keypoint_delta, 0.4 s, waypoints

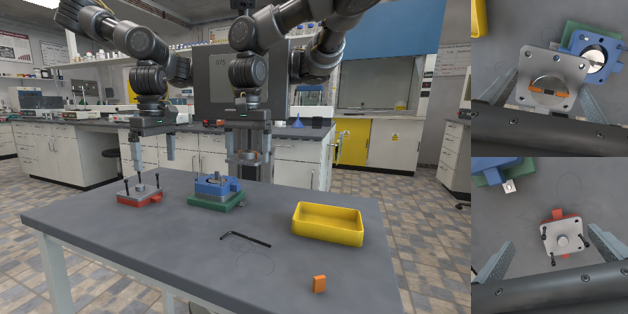R -216 156 623, 0 100 0, -44 0 -90, 110. L 30 140 607, 0 100 -1, -90 0 44, 90. Camera 267, 0 23 97, 100 0 0

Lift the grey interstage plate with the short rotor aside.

R625497491500499500500500500 L615550491508499496490500505
